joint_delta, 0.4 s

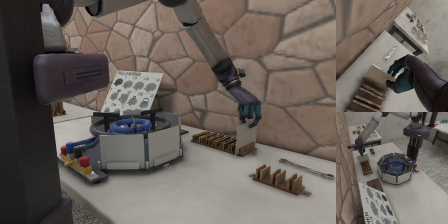R joints 40 79 10 51 125 -63 -61, 504 -460 933, 0 0 -100, -58 -81 0, 15, tips 15 32 124, 24 62 125, 6 62 125, -10 40 66, -22 39 59. Torso joints 881. Base. Camera -470 -367 1189, 96 20 -22, 20 -98 -2

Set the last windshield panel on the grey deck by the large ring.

R500500500500500500500489t500506500i500496500m500493500r500500500l500500499 B500500500
